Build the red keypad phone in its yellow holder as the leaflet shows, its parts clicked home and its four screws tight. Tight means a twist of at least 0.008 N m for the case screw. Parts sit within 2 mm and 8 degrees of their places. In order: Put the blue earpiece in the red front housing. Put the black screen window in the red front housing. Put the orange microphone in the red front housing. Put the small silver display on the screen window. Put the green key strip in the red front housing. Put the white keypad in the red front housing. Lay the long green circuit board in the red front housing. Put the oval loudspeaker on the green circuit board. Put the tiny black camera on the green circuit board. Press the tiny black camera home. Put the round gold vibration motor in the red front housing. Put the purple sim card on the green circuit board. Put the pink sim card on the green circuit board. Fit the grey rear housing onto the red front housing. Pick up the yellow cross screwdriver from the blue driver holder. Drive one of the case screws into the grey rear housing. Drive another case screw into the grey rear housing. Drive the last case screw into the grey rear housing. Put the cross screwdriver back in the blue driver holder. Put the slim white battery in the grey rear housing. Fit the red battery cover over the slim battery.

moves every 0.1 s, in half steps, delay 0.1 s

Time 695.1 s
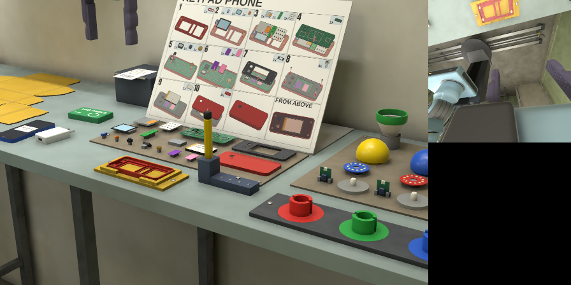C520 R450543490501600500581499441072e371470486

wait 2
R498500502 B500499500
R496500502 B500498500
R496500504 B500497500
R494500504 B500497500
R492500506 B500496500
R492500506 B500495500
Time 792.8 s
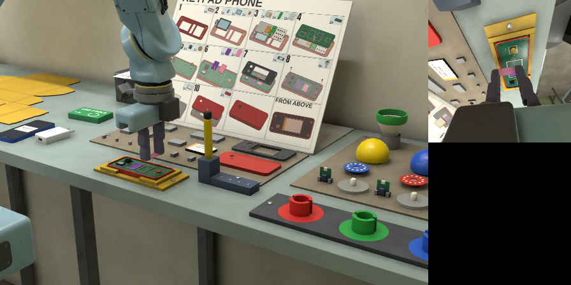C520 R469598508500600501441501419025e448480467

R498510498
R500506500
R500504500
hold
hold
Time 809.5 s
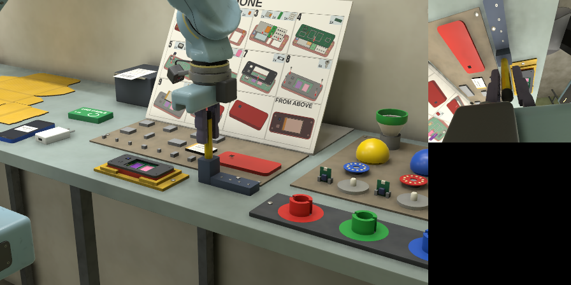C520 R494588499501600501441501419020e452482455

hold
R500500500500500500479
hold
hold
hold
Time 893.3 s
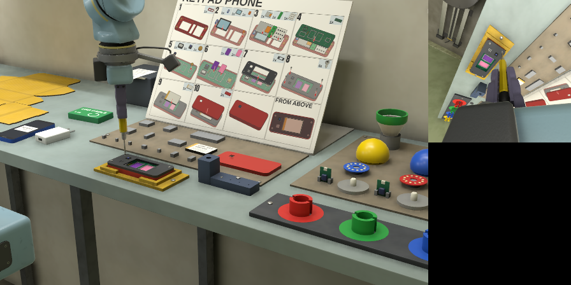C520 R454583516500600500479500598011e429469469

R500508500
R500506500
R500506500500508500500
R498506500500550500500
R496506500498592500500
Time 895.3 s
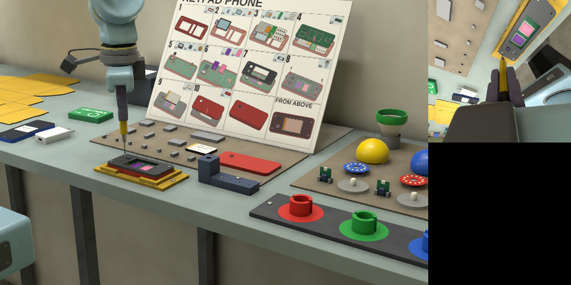C520 R454584519500600500502500400011e413469489

R506506498498620500500
R504506498500620498500
R504506496500618498500
R504506494500620500500
R502506494500618500500
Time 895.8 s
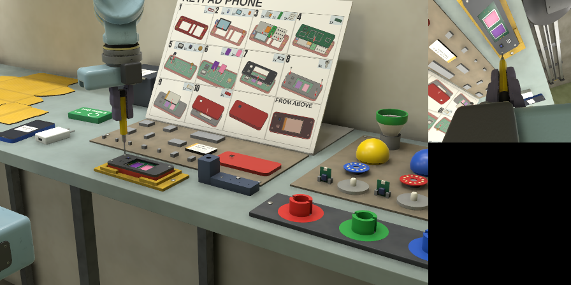C520 R456584518500600499411500454011e407471496

R500506494500620498500
R500504496500614498500
R500496498500570498500
R500488502500518498500
R500488502500458500500
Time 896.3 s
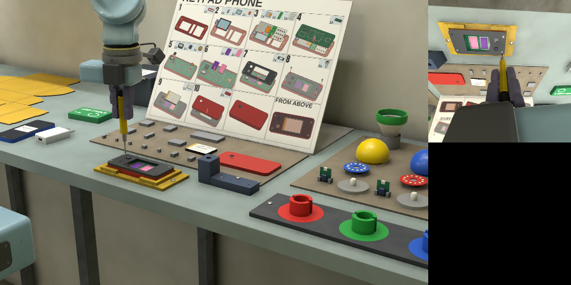C520 R456583517500600500406500535011e400474503

R500496504500412502500
R502500506502392502500
R500500506502388500500
R498500506500384500500
R496500506500386502500
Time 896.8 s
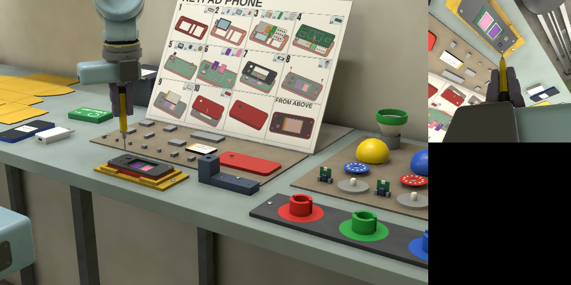C520 R456582518500600500412500453011e405471496

R496500506500388502500
R496500502500388500500
R494500502500388500500
R494500500502388502500
R494500500502386502500
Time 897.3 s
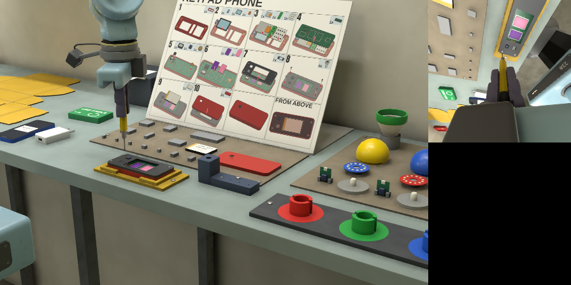C520 R454582519500600500499500400011e411469490

R494500498500386500500
R494500498500386500500
R494500496500386500500
R496500494502388502500
R496500494502388502500
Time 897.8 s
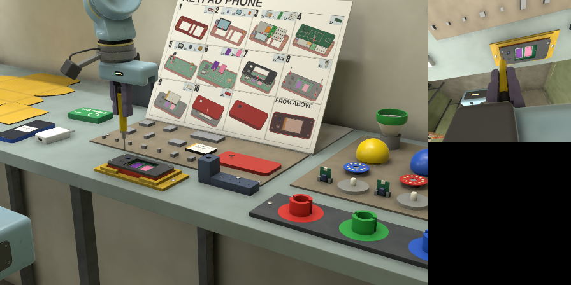C520 R453582518500600500592500460011e417468482

R500500494500386500500
R500500494500388500500
R500500494500388502500
R502498494502388502500
R504498494502386502500
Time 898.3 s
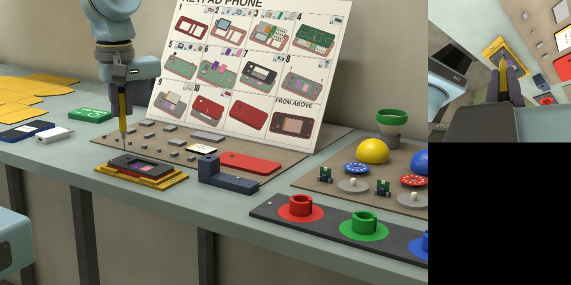C520 R453582517500600499585500552011e420468478

R504500494502384502500
R506502496500386500500
R506500498500392500500
R504500500500416502500
R504500500500446502500
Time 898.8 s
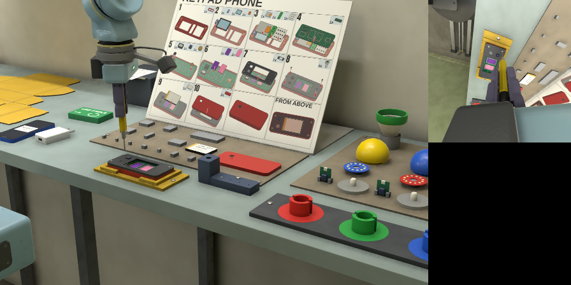C520 R454582516500600500498500600011e426468472

R502500500500472500500
R500500500500488500500
hold
R500500500500500500500
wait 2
R500504502
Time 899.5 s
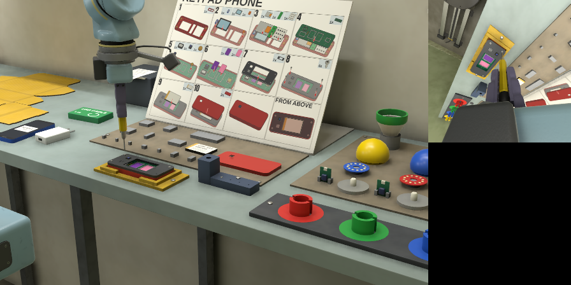C520 R454582516500600500480500598011e428469470

R500510502
R500512500
R500510498
R500506500
R500506500500508500500
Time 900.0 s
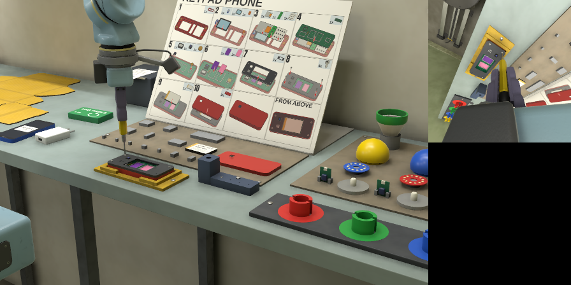C520 R454584516500600500480500598011e429469471

R498506500500548500500
R496506500500592500500
R494506502498614498500
R494506502498618498500
R496506504500620498500
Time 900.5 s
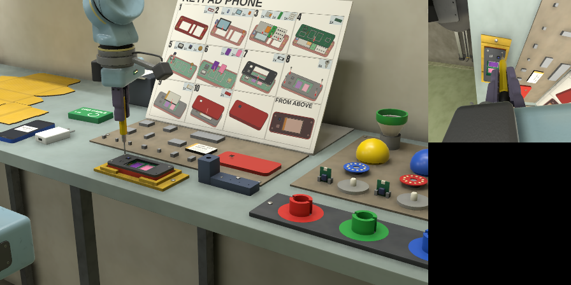C520 R453584516500600500546500589011e424468475

R496506504500620500500
R498506506498618500500
R500506506498620500500e475502535
R500506506498620498500
R502506506498616498500
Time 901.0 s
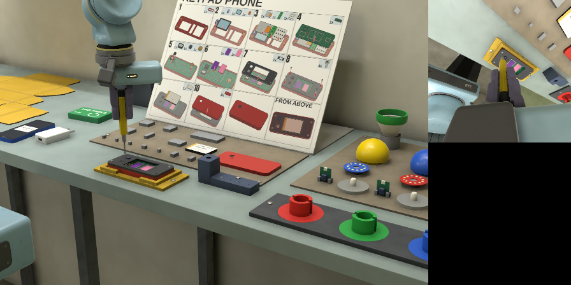C520 R453584518500600500600500509011e419468481

R504506506498618500500
R504506506498618500500
R504506504498618498500
R506506502500620498500
R506506502500620500500
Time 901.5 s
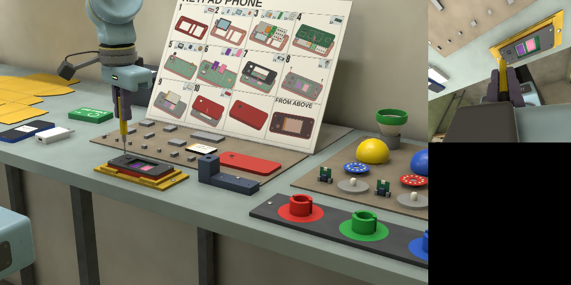C520 R453584519500600499554499416011e413469488

R506506500500620500500
R506506500500620500500
R506506498500620500500
R506506498500620500500
R504506496500620498500
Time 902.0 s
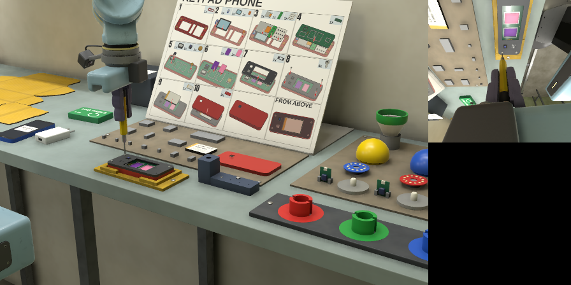C520 R455584519500600500449500414011e408471495

R504506496500620498500
R502506496500620500500
R500506496500620500500
R500504496500610498500
R500496498500568498500
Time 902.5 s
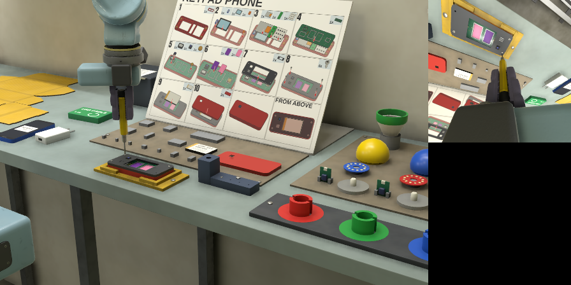C520 R456584517499600500400499508011e401474504

R500488500500518498500
R500488502502458500500
R500494504502410500500
R502500506500392500500
R500500508500386502500
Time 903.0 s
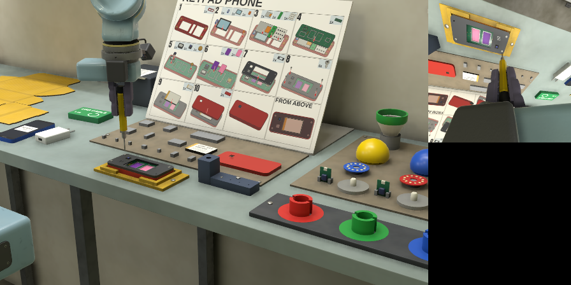C520 R456582517500600500400500493011e402472500

R498500506500388502500
R498500504500388500500
R494500504500388500500
R494502504500388502500
R494500502500388502500
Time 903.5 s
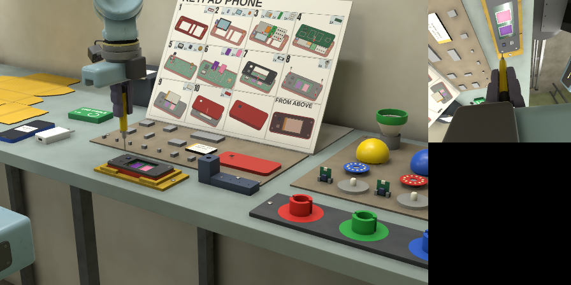C520 R455582519500600500448500414011e407470494

R494500502502388500500
R494500500502388500500
R494500498500386502500
R494500496500386502500
R496500496502386500500
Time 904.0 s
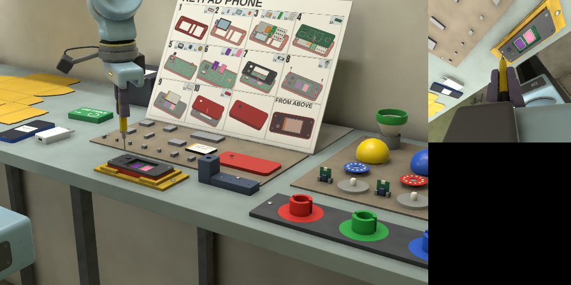C520 R453582519500600500560500420011e414468486

R496500496502388500500
R496500494500388500500
R498500494500386500500
R500498492500384502500
R502498494500386502500
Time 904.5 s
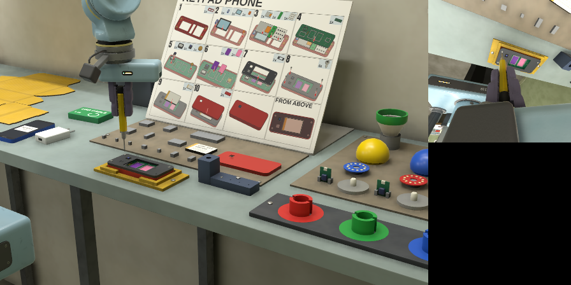C520 R452582518500600500599500513011e418467480

R502500494502388502500
R502500494502386502500
R504500494502386500500
R506500498502388500500
R506500498500390502500
